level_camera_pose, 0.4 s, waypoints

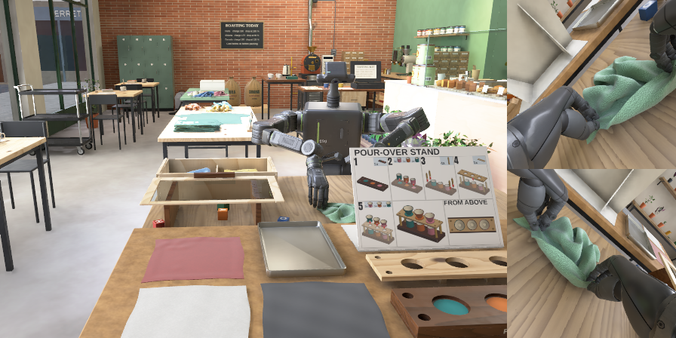R 263 571 1602, 1 100 -4, 9 -4 -99, 0, tips 13 51 123, 21 61 125, 2 57 125, -13 53 122, -27 55 110. L 435 571 1553, -1 100 -4, 22 4 97, 0, tips 15 -35 124, 21 -49 125, 5 -49 126, -13 -47 121, -28 -49 110. Base. Camera 1391, 0 26 97, 100 0 0
R566643651501600496509496401000t500500500i500500500m500500500r500500500l500500500 L609643638499600496522504597000t500500500i500500500m500500500r500500500l500500500 B500500500

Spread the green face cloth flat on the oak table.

R566633651501600496509496400000t508536477i500478490m503487494 L609633639499600496522504597000t506457476i497525487m500515492
